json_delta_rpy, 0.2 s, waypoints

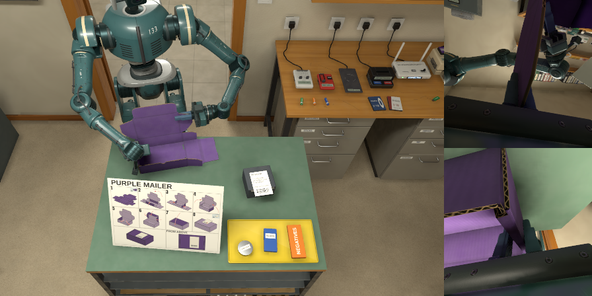R 453 -96 923, -58 3 -81, -1 -100 -3, 19. L 407 98 1061, -1 -100 2, 100 -1 2, 2. Base. Camera 1459 14 2269, -57 16 -81, 24 97 2

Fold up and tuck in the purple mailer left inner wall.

{"right": {"position": {"x": 0.6, "y": 1.2, "z": 0.9}, "rotation": {"roll": 0.2, "pitch": 0.0, "yaw": 0.1}, "grip": 0.00}, "left": {"position": {"x": 0.2, "y": 0.3, "z": -9.0}, "rotation": {"roll": 0.1, "pitch": -0.3, "yaw": 0.4}, "grip": 0.00}, "base": {"forward": 0.1, "left": 0.0, "turn_left": 0.0}}
